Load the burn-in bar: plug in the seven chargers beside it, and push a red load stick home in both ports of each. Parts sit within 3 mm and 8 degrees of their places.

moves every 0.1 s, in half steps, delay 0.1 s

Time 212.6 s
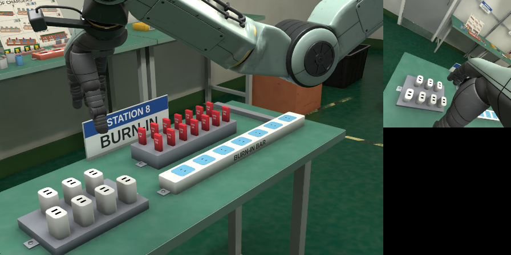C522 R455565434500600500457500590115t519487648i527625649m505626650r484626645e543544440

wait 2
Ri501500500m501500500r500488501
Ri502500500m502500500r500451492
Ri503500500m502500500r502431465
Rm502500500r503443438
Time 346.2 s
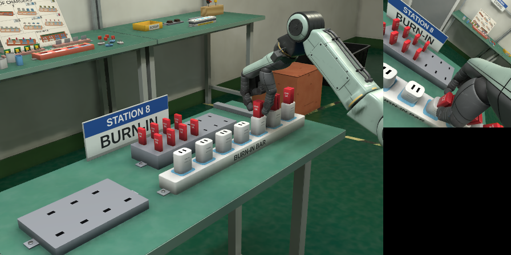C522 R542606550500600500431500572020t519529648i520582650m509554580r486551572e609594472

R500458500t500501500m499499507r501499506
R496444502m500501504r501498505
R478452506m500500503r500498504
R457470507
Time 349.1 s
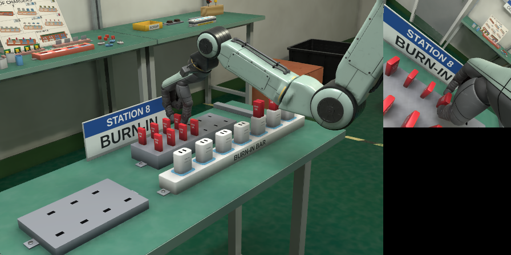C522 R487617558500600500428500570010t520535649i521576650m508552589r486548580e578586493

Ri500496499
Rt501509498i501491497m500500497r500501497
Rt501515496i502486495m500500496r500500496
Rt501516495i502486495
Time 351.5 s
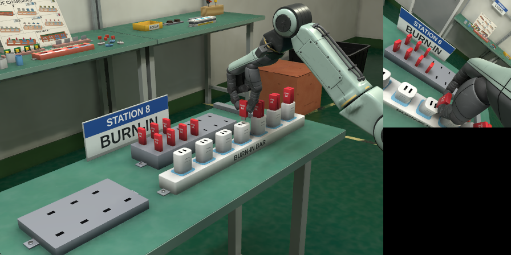C522 R531602538500600500431500572008t519536648i521574650m508554576r486551568e607594472

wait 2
R500502500
R500504500498502501500
R502506499
R502510499500502500500
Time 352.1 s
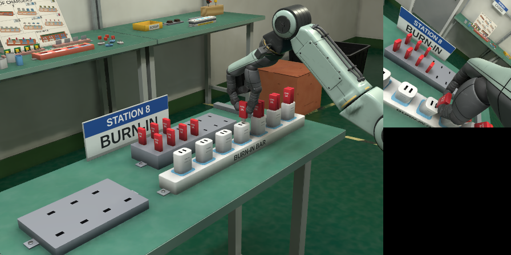C522 R531602538500600500432500573008t519536648i521574650m508554576r486551568e608594472

R500512500
R500510500
R500510500
hold
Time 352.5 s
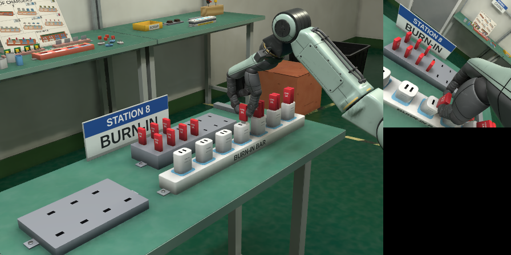C522 R531604538500600500432500573008t519536648i521574650m508554576r486551568e609594471

hold
R500504500
R500508500
R500514500
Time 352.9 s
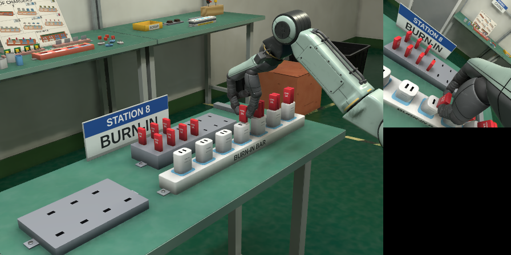C522 R531605538500600500432500573008t519536648i521574650m508554576r486551568e609594471

R500518500
R500518500t503516495r500501499
hold
R500514500
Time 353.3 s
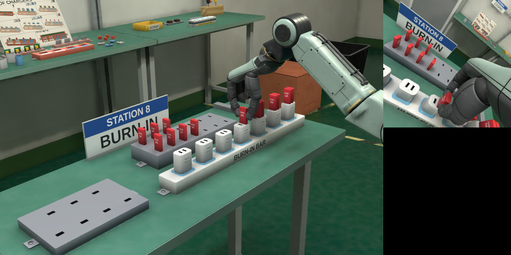C522 R531606538499600500432499573008t519537648i521574650m508554576r486552567e610594470

hold
hold
R500510500t502508498i501492498
R500506500t499500500i500499500
R500504500t500499500i500501500
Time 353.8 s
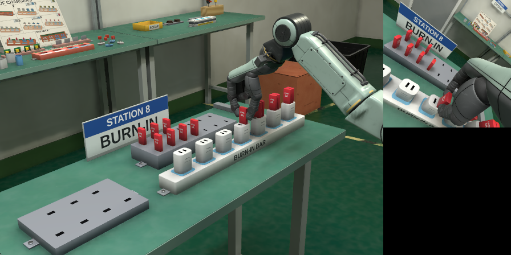C522 R531606539499600500432499573009t519536648i521574650m508554576r486552567e610594470

hold
Rt500499500i500501500
hold
Rt500496500i499504500
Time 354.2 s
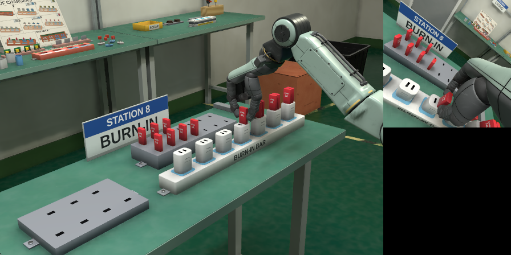C522 R531607538500600500432500573012t519534648i521576650m508554576r486552567e610594470

hold
R500488500t500498500i499504500m500500501r500499501
R500474500m500497504r500498506
R498454501i500502500m500499509
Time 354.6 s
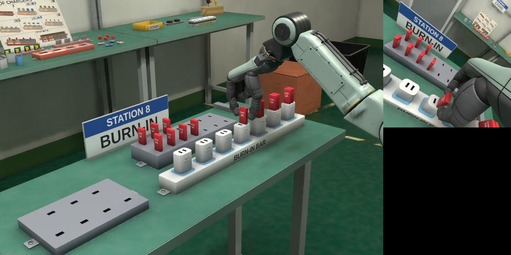C522 R531603538500600500432500573016t519531648i520581650m508552579r486550571e609594471

R492442502t501500501m500499508r500499507
R470454507m500500504r500499506
R443476516499498498500m500500503r500499506
R415498522499494498500
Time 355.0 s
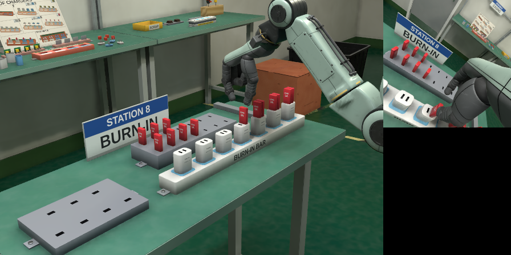C522 R525595540500600500432500573017t520531649i520582650m508552585r486549578e599593479

R397512526500494500500t500499500m500500503
R397522526501494502500m499500503
R409530523501494502500
R436540514m500501502
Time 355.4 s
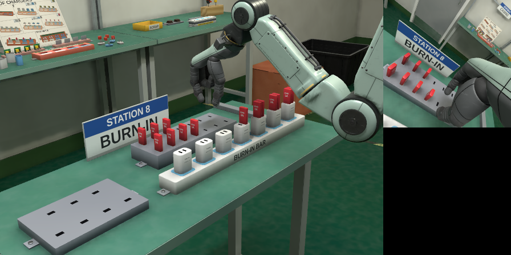C522 R503599546501600500428501570018t519530649i520582650m508551589r486548579e586590487

R462550509m500501501
R484556503
R498558501
R502550499
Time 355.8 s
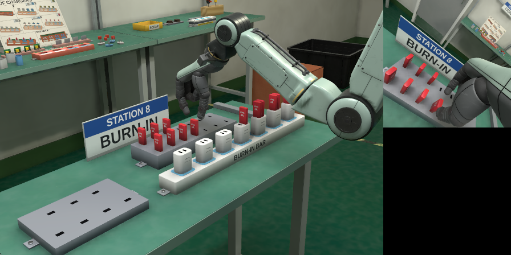C522 R498611547501600500428501569018t519530649i520582650m508552590r486548580e587590486

R502538499
R502526499
R500516500
R500506500
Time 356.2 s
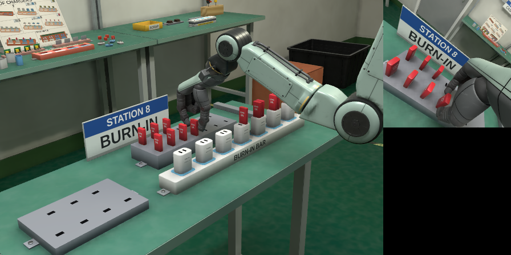C522 R498617547500600500428500570018t519530649i520582650m508552590r486548580e589591484

hold
hold
Rt500504500i500496500
Rt500506500i500495500
Ri500495500
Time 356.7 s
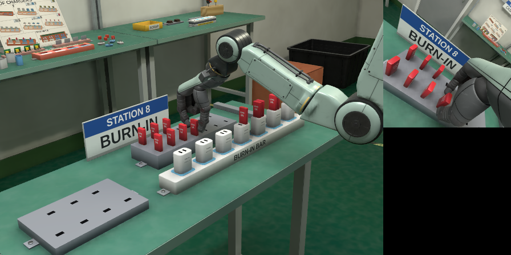C522 R498617547500600500428500570012t520534649i520578650m508552590r486548580e590591484

Rt500505500i501495500
Rt500505500i501495500
Rt500501500i500499500
Rt501507498i501493498m500500499r500500499
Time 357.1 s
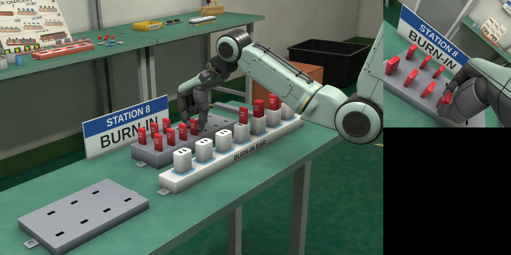C522 R498617547500600500428500570009t520536649i521576651m508552590r486548579e590591484

Rt501513496i502487496m500499496r500500496
Rt501517495i502484495
Ri502484495m500500496r500500496
R500492500t502517495i503483495m500500496r500500497
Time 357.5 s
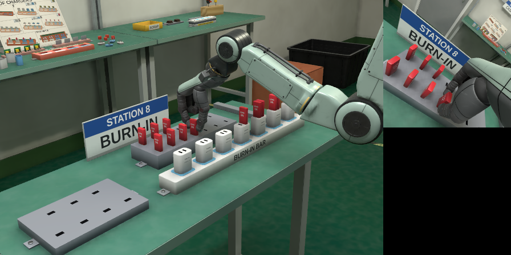C522 R498617547500600500428500570007t519538649i521575650m508552586r486549575e590591484

R500478500i503483495m500500496r500500497
R500456500m500500496r500501497
R502430499
R511422495m500500496r500501497
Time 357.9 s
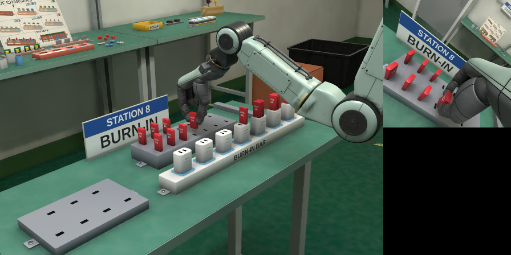C522 R498607547500600500428499570007t519538649i522575650m508552581r486549571e587590486

R526434490
R548454484499502498500m500501497r500501497
R570476476499504498500
R581492471499504498500
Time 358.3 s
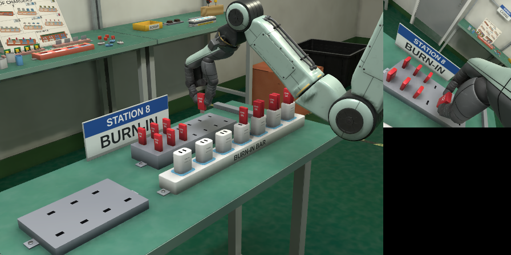C522 R508597543500600500429499571007t519538649i522575650m508553577r486551568e589591485

R580500469499504498500t503517495m500501499r500501499
R571504473499504498500
R561508478
R547514482499502498500
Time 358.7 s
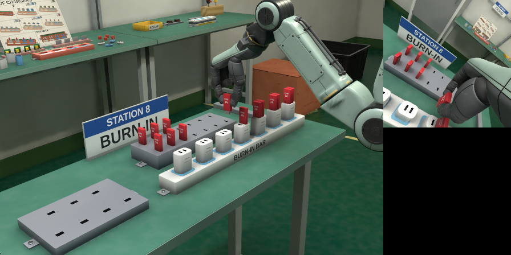C522 R525598537500600500431500573008t520538649i522575650m508554576r486551567e601593477

R532520489
R517522494
R505516497
R502510499
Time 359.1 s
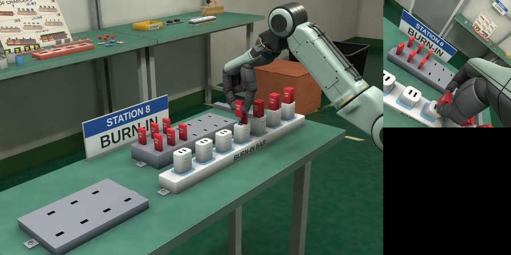C522 R529601536500600500431500573008t520538649i522575650m508554576r486551567e607594473

hold
hold
R500500500
hold
R500502500501500502500
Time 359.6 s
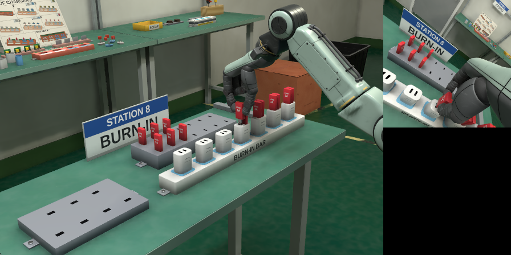C522 R529602536500600500432500573008t520538649i522575650m508554576r486551567e607594473

R503504501502500504500
R505506502504500503500
R503508501
R500512500
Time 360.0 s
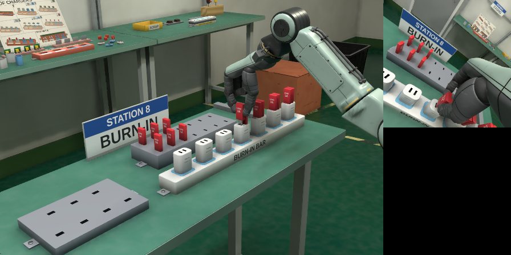C522 R529603536499600502431498573008t520538649i522575650m508554576r486551567e609594471

R500512500
R500510500
hold
hold
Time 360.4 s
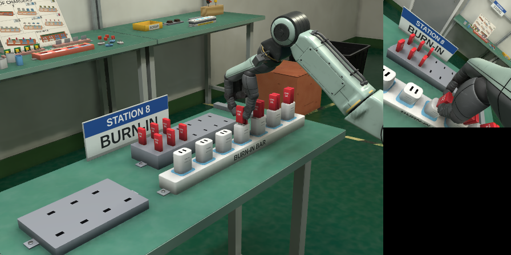C522 R529605536499600502432498573008t520538649i522575650m508554576r486551567e610594470

R500504500
R500510500
R500514500
R500518500
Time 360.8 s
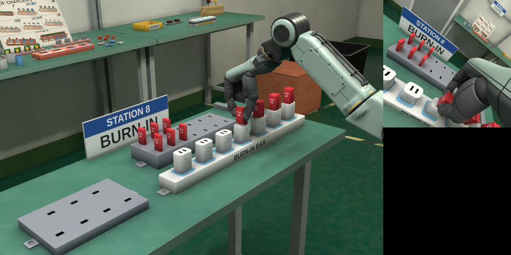C522 R529606536498600502432497573007t520538649i522575650m508554576r486551567e611594470

R500520500t504516495
hold
hold
R500514500
hold
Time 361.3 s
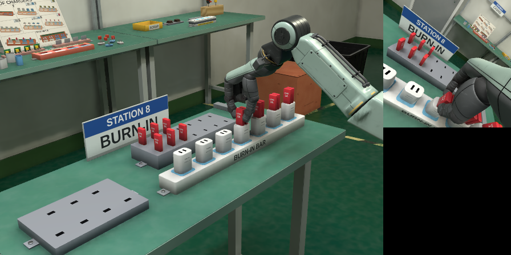C522 R529607536498600502431497573008t520537648i522575650m508554576r486551567e611594469

Rt502513497i501488496
R500510500t501504499i501496499
R500504500t500499500i501500500
Ri500501500
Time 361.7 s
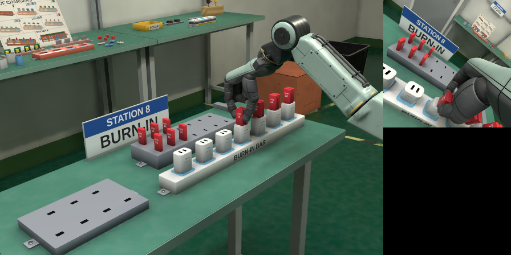C522 R529607536498600502431497573009t520536648i522576650m508554576r486551567e611594469

Rt500499500
Ri499501500
Rt501497500i500503500
Rt500494500i499506500m500499503r500499503
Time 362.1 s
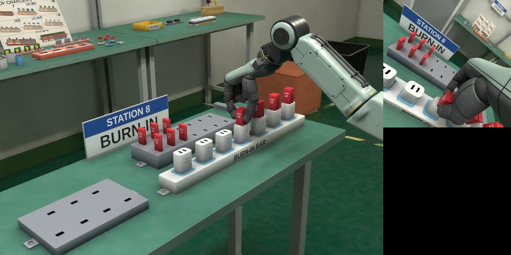C522 R529607536499600502432498573012t520535649i521578650m508554576r486551567e611594469

R500498500t500495500m500498505r500499506
R500488500t499498500i499503500m500500507r500499506
R500474500m500500507r500499507
R498454501i500499500r500499506
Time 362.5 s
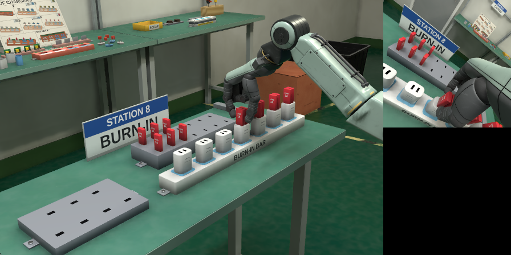C522 R529605536499600502432498573018t520530649i520583650m508553582r486550573e610594470

R492442502r500499505
R470454507m500500503
R445474515
R414496525497498499500m500500503
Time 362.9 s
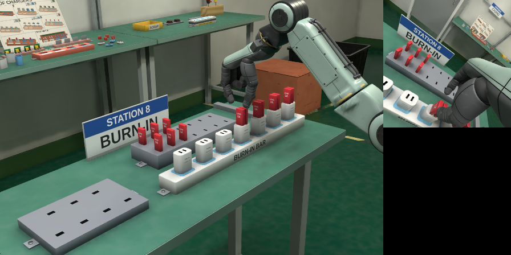C522 R525595537498600502432497573018t519530649i520582650m508552587r486549579e600593478

R389512532497496499500
R381518534500496500500
R383518533500496500500
R392520528500496500500
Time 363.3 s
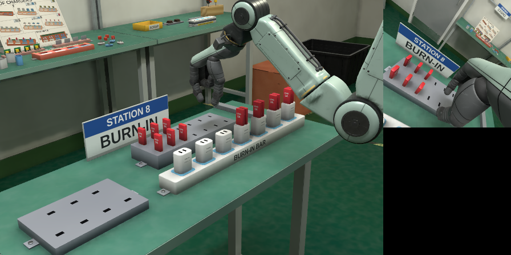C522 R501598544500600501430500571018t519530649i520582650m508552589r486549579e582588488

R404522527
R422532521501498502500
R443542516
R469550510
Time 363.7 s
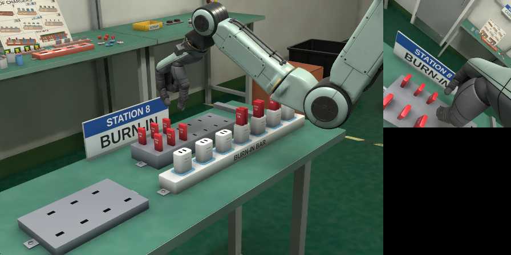C522 R482604549502600500428501570018t519530649i520582650m508552589r486549579e572583492

R491552504
R500548500
R502538499
R502528499
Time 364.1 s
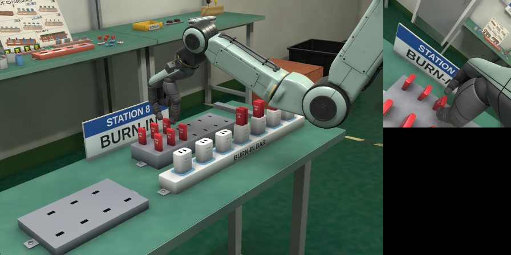C522 R479614550501600500428500570018t519530649i520582650m508552589r486549579e574585491

R500516500
R500506500
hold
hold
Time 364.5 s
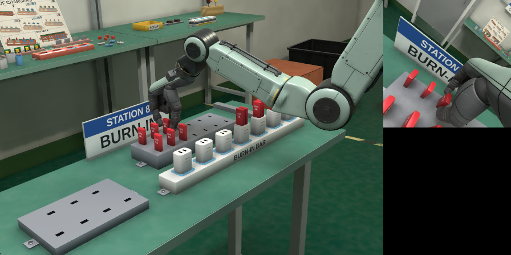C522 R479617550500600500428500570018t519530649i520582650m508552589r486549579e575585490

hold
Rt500503500i500496500
Rt500505500i500494500
Ri500494500
Rt500504500i501494500
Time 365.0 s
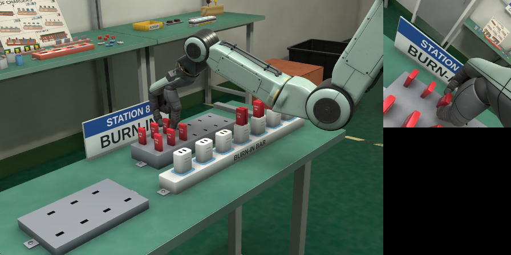C522 R479617550500600500428500570012t520534649i520578650m508552589r486549579e575585490

Rt500504500i501494500
Rt500502499i500496499
Rt500508498i501491497m500500498r500500498
Rt501515496i502485495m500500496r500500496
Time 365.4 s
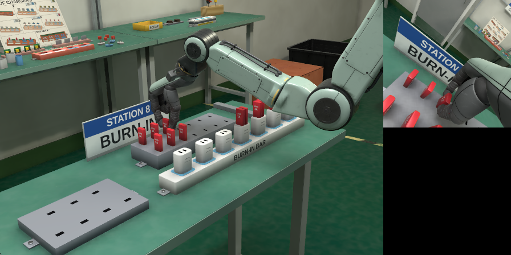C522 R479617550500600500428500570010t520535649i521574651m508552589r486549579e575585490

R500492500t502517495i503485495
R500478500t502518495i503484495m500500496r500500497
R500454500m500500496r500500497
R502428499m500500496r500500497
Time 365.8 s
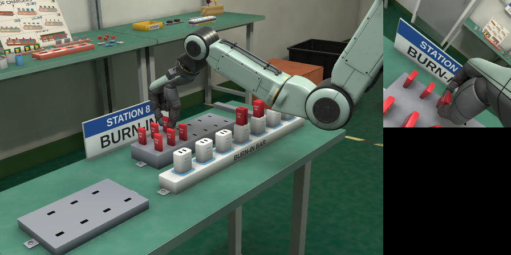C522 R479614550500600500428500570008t519536648i522573650m508553584r486549575e574584491

R512422492m500500496r500501497
R525434484m500500496r500501497
R546456470498502501500
R570478456t503516495m500501497r500501497
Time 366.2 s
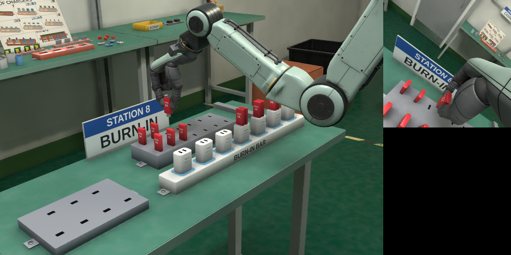C522 R484598546499600500429499570008t519536648i522574650m508553578r486550571e574585491

R585492447499502498500
R590498442499504498500
R586502444499504498500m500500499r500501499
R578504450
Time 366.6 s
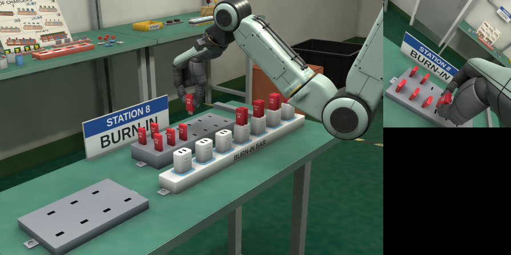C522 R503596534499600501430499572008t520536648i522574650m508554576r486551568e588591482

R566506458498502496500
R556508465
R545514473499502498500
R530520479
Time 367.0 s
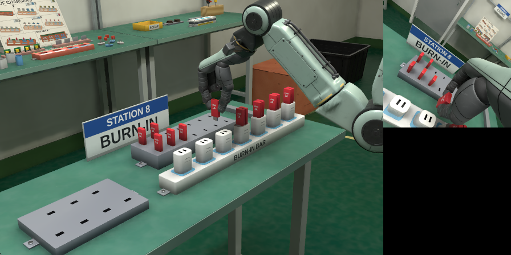C522 R515597527499600501431499573008t520536648i522574650m508554576r486552568e600593475

R516522488
R505516497
R501510502
R500504500
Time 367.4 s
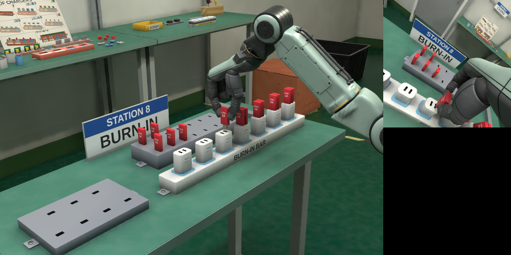C522 R518601525500600500432500573008t520536648i522574650m508554576r486552568e604594473

hold
hold
hold
R501502502
R501504502
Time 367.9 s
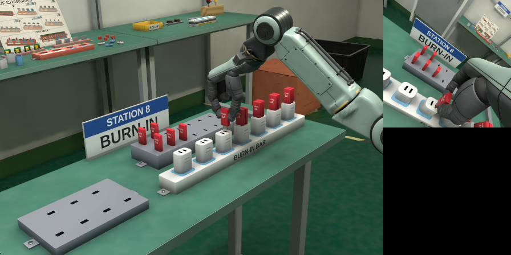C522 R518602525500600500432500573008t520536648i522574650m508554576r486552568e604594473

R503508501
R502510499
R500510500
R500512500
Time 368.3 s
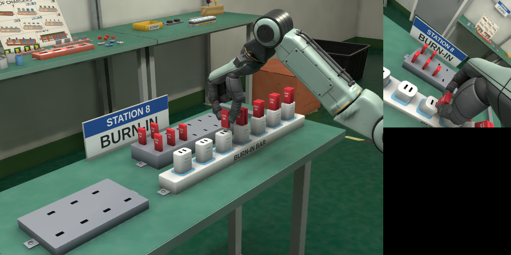C522 R518604525500600500432500573008t520536648i522574650m508554576r486552568e606594472

R500510500
R502508499
hold
hold
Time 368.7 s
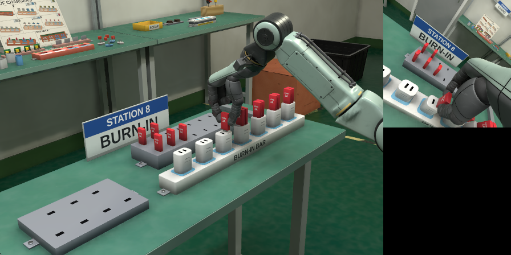C522 R518605525500600500432499573008t520537648i522574650m508554576r486552568e606594472

hold
R500508500500500500500t504516496
R500514500
R499518498
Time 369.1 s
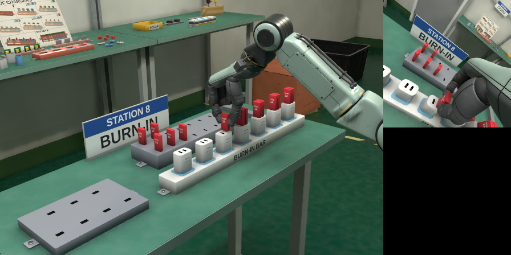C522 R518606525499600501432499573008t521536648i522574650m508554576r486552568e607594471

R499520498
R500516500
hold
hold
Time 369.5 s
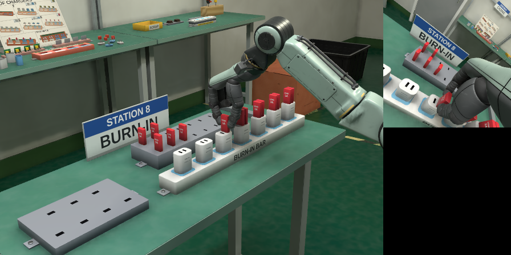C522 R518607525499600501432499573008t521536648i522574650m508554576r486552568e608594471

R500510500t501508498i501492498
R500506500t500501500i500500501
R500506500t500499500i500501500
hold
Rt500499500i500500499
